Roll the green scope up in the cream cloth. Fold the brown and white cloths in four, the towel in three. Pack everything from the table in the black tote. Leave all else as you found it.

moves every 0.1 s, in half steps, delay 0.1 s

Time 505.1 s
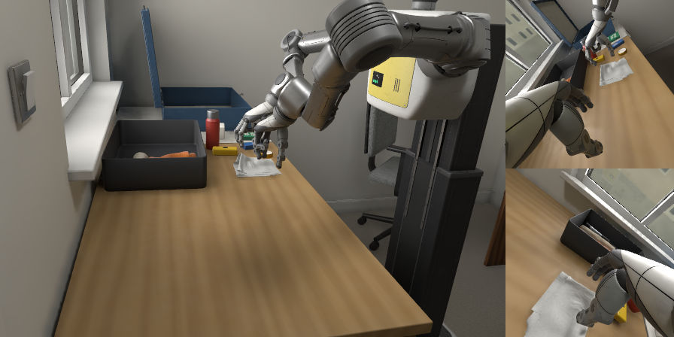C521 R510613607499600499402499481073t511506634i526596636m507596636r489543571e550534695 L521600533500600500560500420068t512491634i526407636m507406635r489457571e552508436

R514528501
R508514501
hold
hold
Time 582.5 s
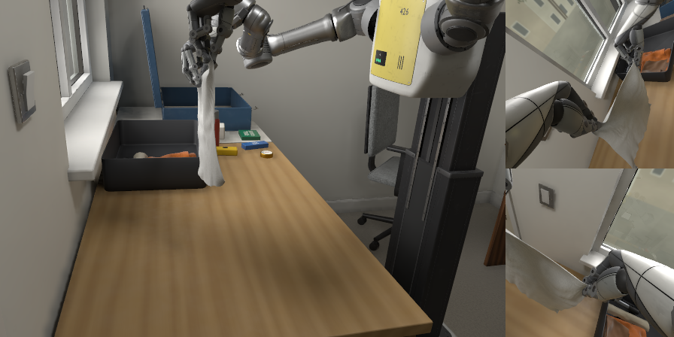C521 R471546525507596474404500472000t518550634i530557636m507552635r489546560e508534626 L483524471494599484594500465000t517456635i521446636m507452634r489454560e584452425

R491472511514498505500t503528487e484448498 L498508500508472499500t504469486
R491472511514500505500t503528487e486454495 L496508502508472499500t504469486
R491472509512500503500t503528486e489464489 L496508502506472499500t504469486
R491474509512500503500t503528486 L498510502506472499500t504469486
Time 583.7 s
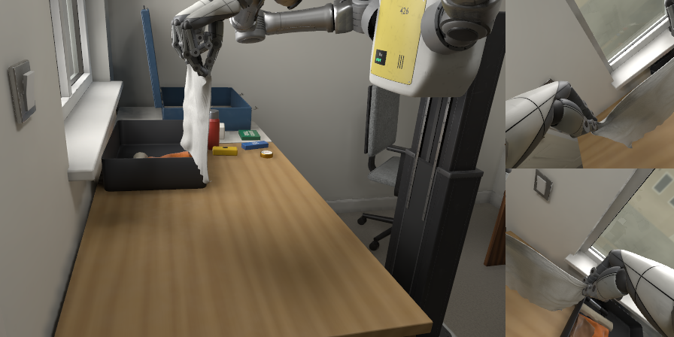C521 R464532530500600499405500470000t518550634i530557637m507552635r489546560e502514621 L480531471500600499598500520000t517456635i521446636m507452634r489454560e577456427

R502496502502500500500t503527487 L502498502500498500500t504469486
Rt503527487 Lt504469486
Rt503528487 Lt504469486
Rt503528487 Lt504469486
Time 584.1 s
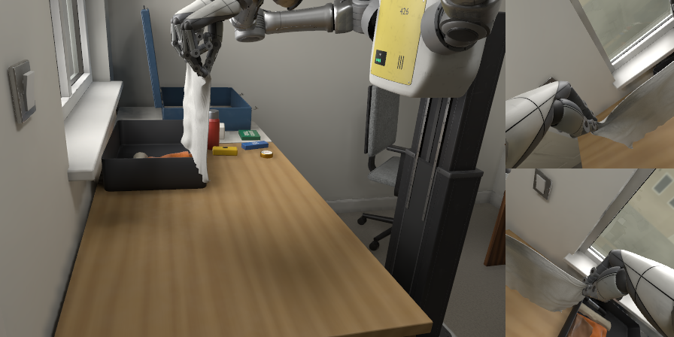C521 R464531530500600501405500470000t518550634i530557637m507552635r489546560e502513620 L479531471500600499597500523000t517456635i521446636m507452634r489454560e576456427

Rt503528487 Lt504469486
Rt503528486 Lt504469486
Rt503527486 Lt504469486
Rt503527486 Lt504469486
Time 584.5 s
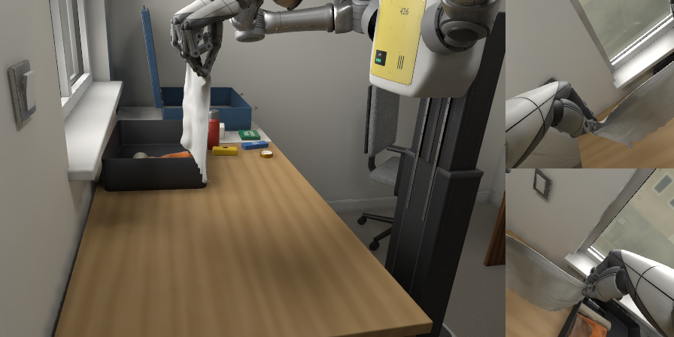C521 R464531530500600501405500470000t518550634i530557637m507552635r489546560e502513620 L479531471500600499597500523000t517456635i521446636m507452634r489454560e576456427

Rt503528487 Lt504469486
Rt503528487 Lt504469486
Rt503528487 Lt504469486
R504502502t503528487 L504502502t504469486
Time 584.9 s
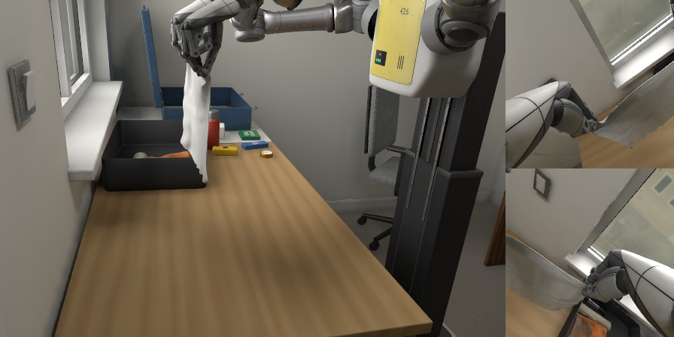C521 R464531530500600501405500470000t518550634i530557637m507552635r489546560e502513620 L479531471500600499597500523000t517456635i521446636m507452634r489454560e576456427

R504512502t503528487e500512500 L504512502t504469486e494516503
R502526502t503528487e500528498 L504526500t504469486e496530504
R502538502t503527486e500542498 L502540500t504469486e494544503
R500550502t503527486e500550498 L500550500t504469486e492550501
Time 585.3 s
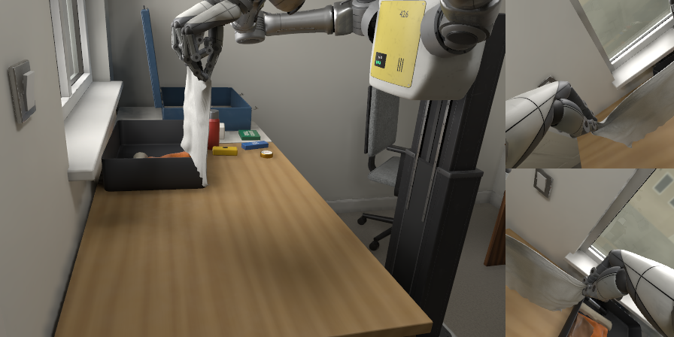C521 R464534530500600501405500470000t518550634i530557637m507552635r489546560e502515620 L480534471500600499597500523000t517456635i521446636m507452634r489454560e576458427

R502550502t503527486e500550500 L502552502t504469486e492552501
R502548502t503528487e500548500 L504548502t504469486e494550501
R504544502t503528487e500548498 L504544502t504469486e494550501
R504542502t503528487e500546498 L504542502t504469486e494548501
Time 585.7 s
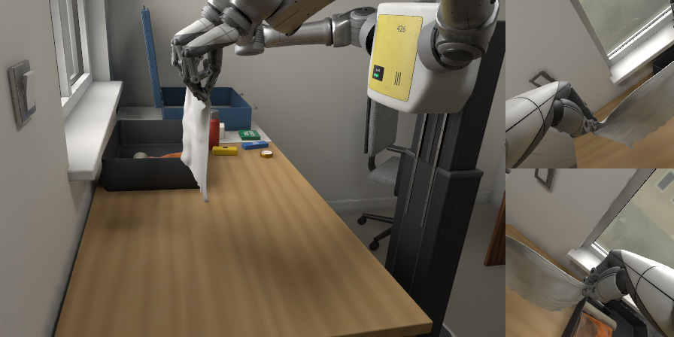C521 R464545530500600501405500470000t518550634i530557637m507552635r489546560e502525620 L480545471500600499597500523000t517456635i521446636m507452634r489454560e576468427

R502540502t503528487e500544498 L502540502t504469486e494546503
R502542502t503528487e500544498 L502542502t504469486e494546503
R502540502t503527487e500544498 L502540502t504469486e496544504
R502540502t503527487e500544498 L502540500t504469486e496546504
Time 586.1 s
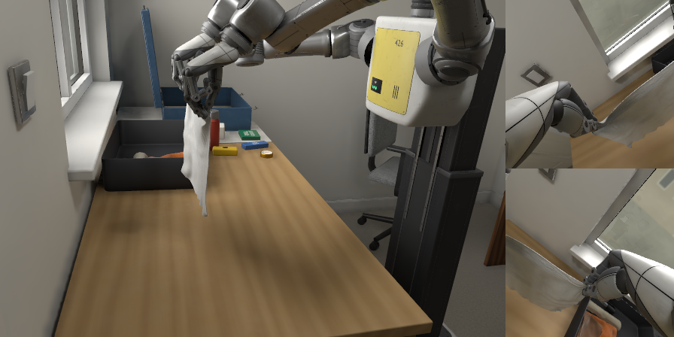C521 R464555530500600501405500470000t518550634i530557637m507552635r489546560e502537620 L480555471500600499597500523000t517456635i521446636m507452634r489454560e576480427

R502540502t503527487e500546498 L502540500t504469486e496548504
R502538502t503527487e500544498 L502538502t504469486e496546504
R502528502t503527487e498536498 L502528502t504469486e498538504
R502512504t503527487 L502514502t504469486
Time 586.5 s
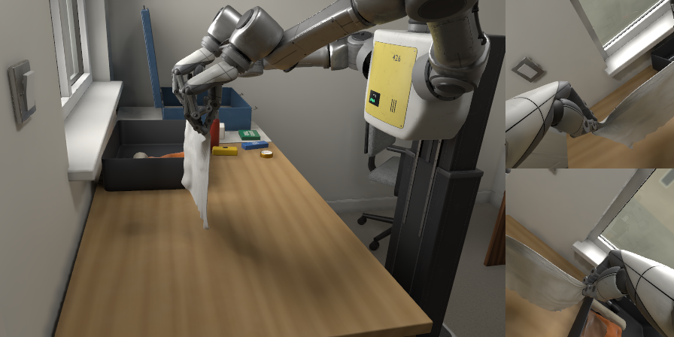C521 R464563530500600500405500470000t518550634i530557637m507552635r489546560e502544620 L480563471500600499597500523000t517456635i521446636m507452634r489454560e576487427

Rt503527487 Lt504469486
R504498502t503527487 Lt504469486
Rt503527487 Lt504469486
Rt503527487 Lt504469486
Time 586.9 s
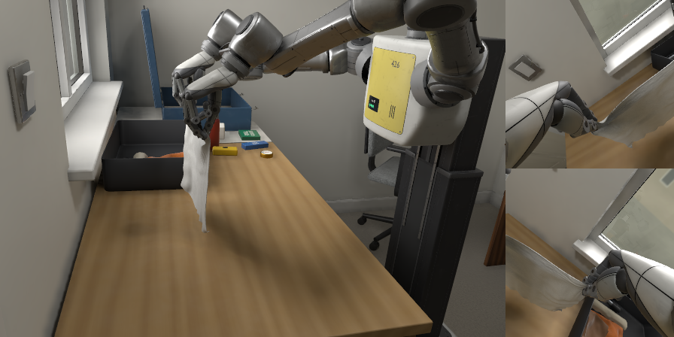C521 R464564530500600500405500470000t518550634i530557637m507552635r489546560e502546620 L480565471500600499597501523000t517456635i521446636m507452634r489454560e576489427

Rt503527487 Lt504469486
Rt503527487 Lt504469486
Rt503527487 Lt504469486
R502500502t503527487 L504500500t504469486
